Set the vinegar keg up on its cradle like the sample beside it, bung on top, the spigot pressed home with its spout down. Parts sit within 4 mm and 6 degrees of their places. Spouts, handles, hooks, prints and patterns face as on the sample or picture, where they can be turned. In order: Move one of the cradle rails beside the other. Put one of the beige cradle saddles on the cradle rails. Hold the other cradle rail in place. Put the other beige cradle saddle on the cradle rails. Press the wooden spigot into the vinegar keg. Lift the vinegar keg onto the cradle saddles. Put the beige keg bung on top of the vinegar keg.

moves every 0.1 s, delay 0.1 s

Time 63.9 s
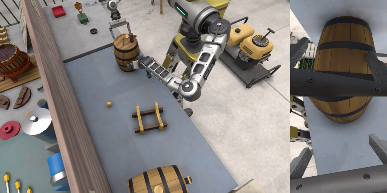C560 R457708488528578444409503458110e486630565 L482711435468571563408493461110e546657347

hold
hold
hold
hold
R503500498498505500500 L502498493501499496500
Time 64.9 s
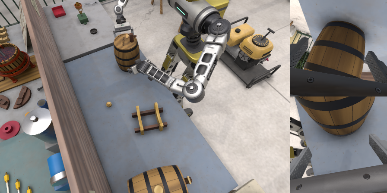C560 R462711483518567428403499475110e489632568 L483709426475570566414515452110e550655344

R506500492493512499500 L496496477503495489500e502493496
R503500491494510498500 L494498481503493489500
R501500495496506499500 L496499489504483482500
L499500497506473473500
R500500500500500500500 L500501500507469469500
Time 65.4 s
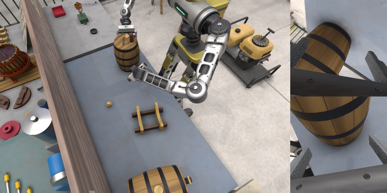C560 R465711479504558418400500495110e493633570 L481707415482571568431540439110e551652342

L499500501507467469500
L500500500507467469500
L500499500508467470500
L500500500507467469500
L500500500507467469500
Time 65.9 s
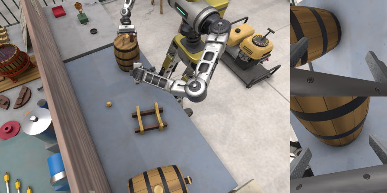C560 R465711479504558418400500495110e493633570 L481707415482572567509569429110e550649342

L500500501508467469500e495489500
L500500500508467469500
L500500500507468469500
L499501499507470471500
L493500496505479478500
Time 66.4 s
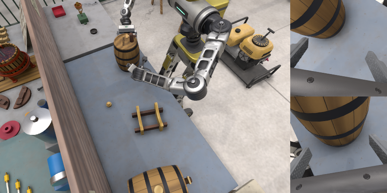C560 R465711479504558418400500495110e493633569 L481707415483572567582549469110e548643342

L486501493502489486500
L481504500501493488500
L479506509502494487500
L481506517501493487500
L484506521501493487500
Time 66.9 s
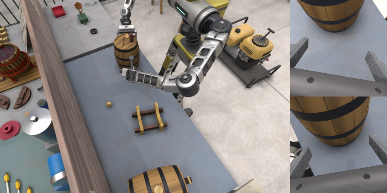C560 R465711479504558418400500495110e493633569 L473709415489572568598520494110e539644347

L489505520501494488500
L493504517500495490500
L497502510
L499500504500499499500
L500500500
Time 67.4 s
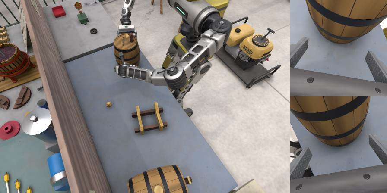C560 R465711479504558418400500495110e493633569 L467711425497573568600501504110e529645356

hold
R500500498 L500500501
R500500489 L500500511
R501500479 L499500521
R501500477 L499500524
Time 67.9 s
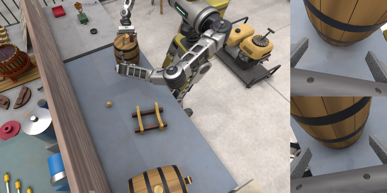C560 R465711475504558418400500495110e491633569 L467711428496573568600501505110e528645357

R501499479e490505492 L499499521
R501499485499500500500 L500499516501501500500
R501499490498499500500 L501499513502501500500
R502499488 L502499517504501500500
R502497485498499500500 L502497521
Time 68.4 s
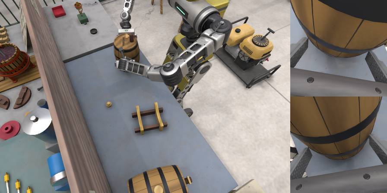C560 R465711469504557418400500495110e486635565 L467711435496573568600501504110e525645360

R502492484497499500500 L502492522505501500500
R502486484 L502485522
R502478484e501500500 L502477521
R503475484 L503475521
R503482484 L503483521
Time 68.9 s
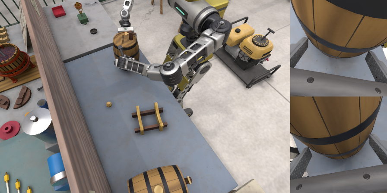C560 R465707469504557418400500495110e488634567 L466706435496573568600501505110e525643359

hold
hold
hold
R503479482495499504500 L504482519504501504500
R502466480495499508500 L503469516504501508500
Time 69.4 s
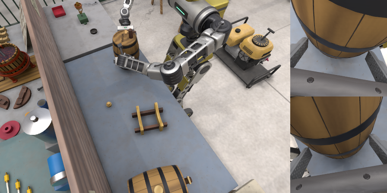C560 R465705469504558418400500495110e489634567 L466704435496573568600501505110e525641359

R501460474494499510500 L502462510504501510500
R500462468494498510500 L502464503503500510500
R499465462494498510500 L501467497503500510500
R499469459494499510500 L501471494503501510500
R500473460494499509500 L501476495503502509500
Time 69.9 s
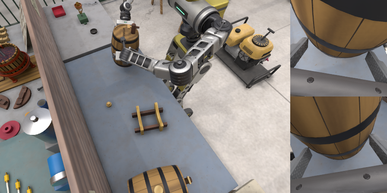C560 R463689460496554416402482493110e492632569 L466688426482573565598519506110e532630351

R501476463494499508500 L502480497504502508500
R502479465494498508500 L502484500504502507500
R503481466494497507500 L502486501503501507500
R504482465494497507500 L503486500503501507500
R505482462494497508500 L503485497504502508500
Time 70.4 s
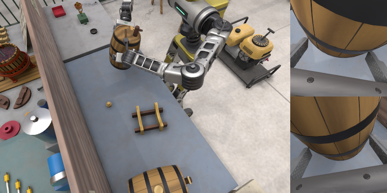C560 R463681448489551415405468493110e484631563 L466680414471572563594532506110e541627344

R505481457494496509500 L503484492504502509500
R506481452494496511500 L503485487503502511500
R507481450494496512500 L504486485503502512500
R508482450494495511500 L505487484503502511500
R509483450495496511500e473516456 L505489484503502511500
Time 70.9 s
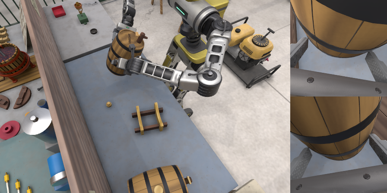C560 R464675431481545413413451493110e474638552 L467674397458567561587549506110e555628337

R510485450495496512500 L506491485503502512500
R511486449495496512500 L507492485503502512500
R511488450495496512500 L508493485503503512500
R512489450494496512500 L508494486503504512500
R513491451495497512500 L509496487503504512500
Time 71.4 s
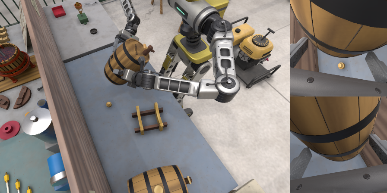C560 R467672411474538411426434494110e464647532 L470671377444558559574567506110e571632333

R514492452495497513500 L510498488503504512500
R515493452495497513500 L510499488502504513500
R515494452496497513500 L511501489503504513500
R517495453496497512500e502512451 L511502490503504512500
R518497454495497512500e506512453 L512504491503505512500
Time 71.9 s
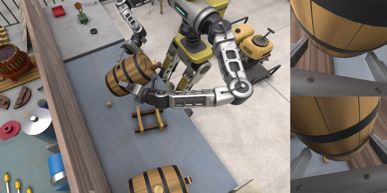C560 R472673392467529410443418495110e462656510 L477671358431545557557582504110e585637333

R519499455495497513500 L512505492503506513500
R519500456496497513500 L512506493503506514500
R520501457496497513500 L513507494503505514500
R521502458496497513500 L513509495502506514500
R522503459496497512500e518510460 L513510496502506514500
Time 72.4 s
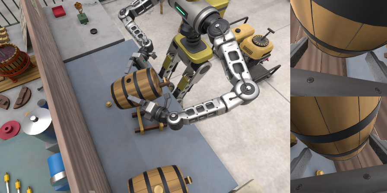C560 R480677375462518409464407497110e467664491 L485676341422529555536593503110e593641334

R523506461496497513500e520509461 L513512497502506514500
R524507462496497513500e522509463 L513513498502506515500
R524509464496498513500e525510465 L513516500502506515500
R524510466496498513500 L513518502502506514500
R522512470497497512500 L510520506502506514500
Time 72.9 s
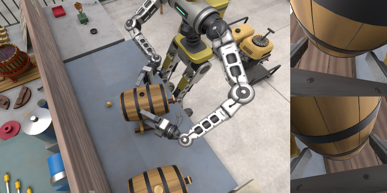C560 R490686361458506409488401499110e478670475 L495685327417510555512599500110e594648336

R519512475497497511500 L507520510502506513500
R513504481497497507500 L501512516
R508495485 L497502520502506504500
hold
hold
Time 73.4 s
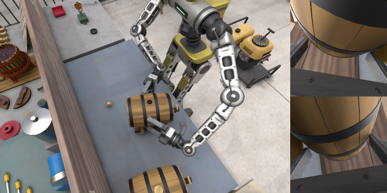C560 R494692357458499409501400500110e486675469 L499692323416499555499600499110e589656338

hold
R503495487498494499500 L496503523502504501500
R501500487498492499500 L497508524502502501500
R501502487 L497510524502503501500
R505501487498495500500 L496509523e494504501
R508500487 L495508523
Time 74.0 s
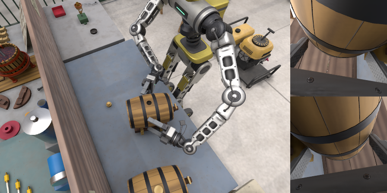C560 R493696357462500408500400500110e485675470 L500696323414500551500600499110e591657338

R507499487 L494506522502505502500
R506496490498498500500 L495502516501504502500
R504498494499498500500 L497502511501503501500
R502499498500499500500 L498501505500502501500
R501500502 L500500500499500500500
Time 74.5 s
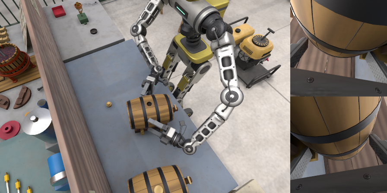C560 R493698357463500407500400500110e486676471 L500698323413500550499600499110e590658338

R500501502 L500500498
R498501501500500500500
hold
hold
R501499515e491498510 L515499499
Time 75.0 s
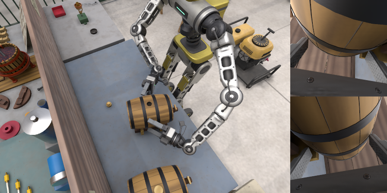C560 R493699357463500407500400500110e486676471 L500698323413500550499600499110e589658338

R502500528501500501500 L531499497
R502500530504501504500 L542497492
R500501525507502506460 L547495487
R493502522511502509460 L545488479
R487503520514502511460 L540480473
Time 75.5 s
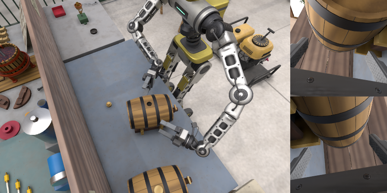C560 R493699369462504408505400494110e480676480 L517697320413500550499600498110e599653338

R480504514514502511480e483482506 L534471474
R476504508514501511500 L530466479
R474504503515500511500 L529472489
R474504500515500511500 L527483498
R473504498515500511500 L516492501
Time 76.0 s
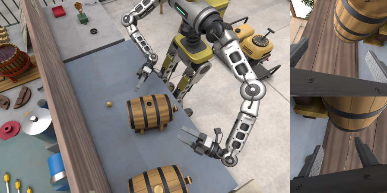C560 R482701376457519412526409468060e471666483 L537683308413500550499600498110e606643338

R474505497515499510500 L505498500
R474505497516499510500
R474504496516499510500e494474489
R474504496515498509500e496473486
R475505495515497509500e498475486
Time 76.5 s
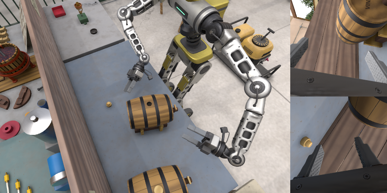C560 R468703374453535419544430444060e467654478 L541681309413500550499600498110e608640338

R475505496516497509500e500479486
R475506496516496508500e501480487
R475507495516495508500e503479485
R475507495516495508500
R476507496516495508500
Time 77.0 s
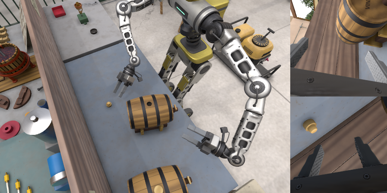C560 R453707371451549428558457431060e467641470 L541681309413500550499600498110e608640338

R476509496516495507500e508494486
R478513496516495507500e509505488
R481516497516494507500e510511488
R487519498515494506500e511513489
R493519500513494504500e510513490
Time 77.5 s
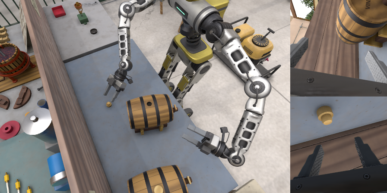C560 R441713369449562440570488429060e472640462 L541681309413500550499600498110e607640338

R498512500508496502500
R499503500
hold
hold
R499508500e502511501
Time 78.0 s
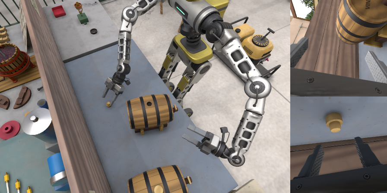C560 R439718368450567445574500433060e475644459 L541681309413500550499600498110e607640338

R499517500e505522501
R500522500e509525500
R501522500e511524499
R501519500
R500514500
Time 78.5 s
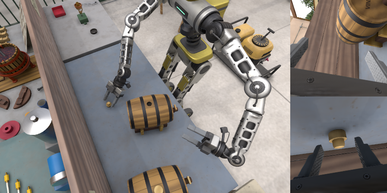C560 R439728368450567445574500432060e479654460 L541681309413500550499600498110e607640338

R500507500
hold
R500500500
R500500500500500500460
R500500500500500500460
R500500500500500500460
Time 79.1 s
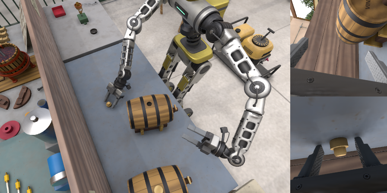C560 R439731368450567445574500433055e481657459 L541681309413500550499600498110e607640338

R500500500500500500490
R500500500500500500490
R500500500500500500490
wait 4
R500488500 L492492508500503499460
R500475500499500501500 L484482516501507497460
R500470499494500502500 L477474522502509495466
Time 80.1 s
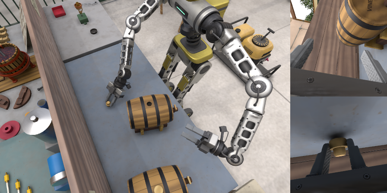C560 R439727368450567445574500433032e480655459 L538678311415501553500600499077e608639338

R502472498488501503500 L473471526502511495500
R504470498484501504500 L471469528501512495500
R507468498483500504500 L471468528501512494500
R510467498482499504500 L471468528501512493500
R512467499482499504500 L471469528502512494500
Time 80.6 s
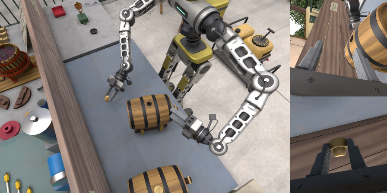C560 R441710368446548431574487434032e471651469 L523662325429508570511599500058e608634337

R512468499482499503500 L471469528502512494500
R513469500482498503500 L472468528501512493500
R515468500482498504500e498510514 L472469528501512493500
R516469500483498504500 L471470529501511493500
R516470500483497503500 L472470530501511493500e462503495
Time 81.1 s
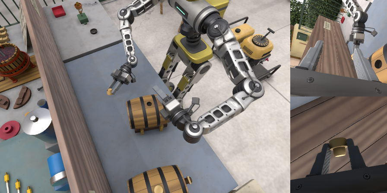C560 R449692368446518418577470443032e468657479 L506644341449514585524597499058e597640334

R516470501482497503500 L472470530500511493500
R517469501482497503500 L473473532500511493500
R517469501483496503500 L475477534500511493500
R517470502483495503500 L480485532500509494500
R518470502483495503500e502505501 L487493527500507496500
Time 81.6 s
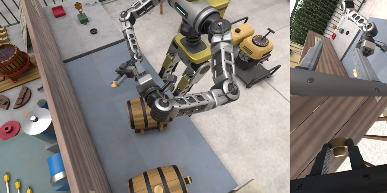C560 R458675368452488413582457461032e469663484 L491630359470519594536593492058e574640333

R518469502483495503500e502503498 L494498516500504498500
R519469501483495503500e503502497
R519470502483494503500
R519470503483494503500
R518471503484493503500
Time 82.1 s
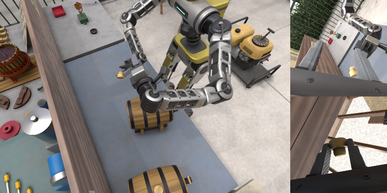C560 R469658370462457418587452485032e470665483 L489629364476520595538592490058e568639334

R519471503484493503500
R519471504484493504500
R519471504484492504500
R519471504485492504500e501492487
R519471504485492504500e501491486
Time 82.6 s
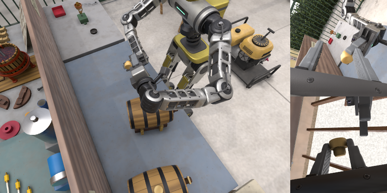C560 R479641372476432431589457512032e472665479 L489629364476520595538592490058e568639334

R518473504486492503500e502492487
R515478503489493503500
R508488502494496502500
R502497501498499501500
R500500500
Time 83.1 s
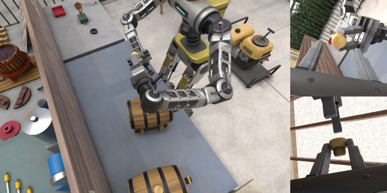C560 R486631374487419443589465530032e473661473 L489629364475520595538592490058e568639334

hold
L500500502
L498502508500501500500
L496503515
L495504518500501500500
L496504517
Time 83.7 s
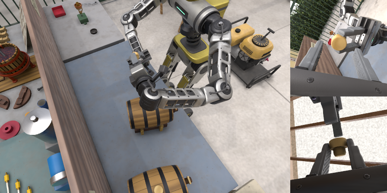C560 R487631374487419443589466529032e473661473 L488629368476520595538592490058e567640334

L497503514
L498502511
L499501506
hold
hold
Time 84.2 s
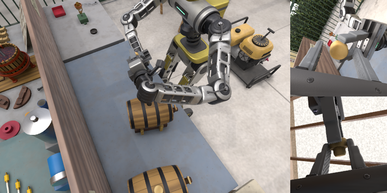C560 R486631374487419443589465529032e473661473 L486631375477520595538592490058e567641334

L500500500501500500460
L500500500500500500460
L500500500500500500460
L500499500500500500468
hold
hold
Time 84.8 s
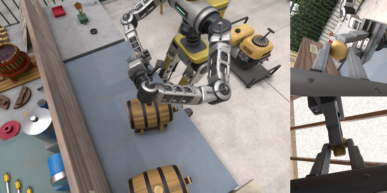C560 R486630374487419443589465529032e473661473 L486631375477520595538592490031e567641334

R500500500500500500528
hold
hold
hold
R500502501 L500500499
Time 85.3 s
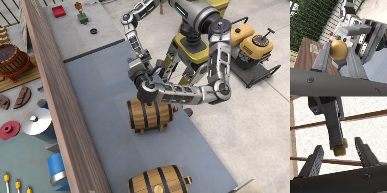C560 R486630374487419443589465529060e473661473 L486631375477520595538592490031e567641334

R502510507 L501500492497500499500
R503519513 L503500486494500498500
R504522516 L505501482489500497500
R503521515 L506503479485500497500
R502513509 L506507479483500497500
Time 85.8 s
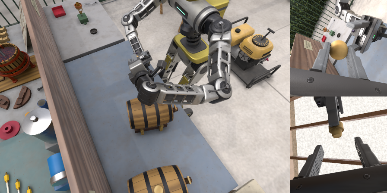C560 R487637379487419443589465529060e473664477 L488631369478529593540590481031e566638334

L507511480483500496500
L507514481483500496500
L508516482483500496500
L508518484483500496500
L508519485483500496500
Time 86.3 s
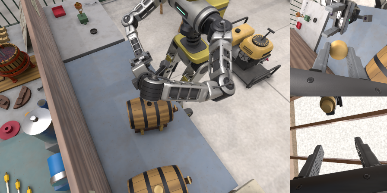C560 R488641381487419443589465529060e473666478 L492638357481562577547574452031e566632334

L508519486483500496500
L507520487483500496500
L507520487483500496500
L507521487483500496500
L507521488483500497500
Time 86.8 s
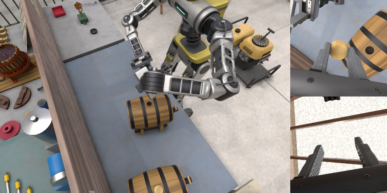C560 R488641381487419443589465529060e473666478 L496649350487584552553550432031e569630333

L507520489483500497500
L506520489483500496500
L506521490483500496500
L505521491483500496500
L504520492483500496500
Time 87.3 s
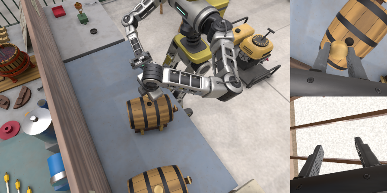C560 R488641381487419443589465529060e473666478 L500661344494597522555521419031e572630333

L503519493485500497500
L502516495487500497500
L501509498492500498500
L500503500
hold
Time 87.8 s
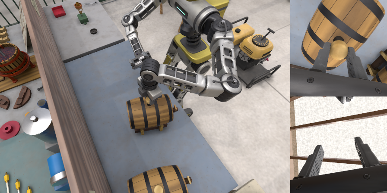C560 R488641381487419443589465529060e473666478 L501669341500600500556500417031e571631333

hold
L500504500498500503500
L500508500495500507500e514499498
L500510500495500507500
L500509500496500506500
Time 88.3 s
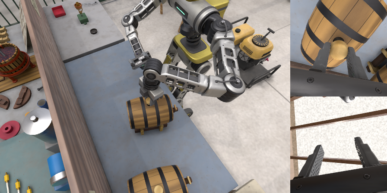C560 R488641381487419443589465529060e473666478 L501671341493600495556499417031e574631332

R500500500 L500509501
L500509501
L500510500500500501500
L500511499
L500516499500500499500
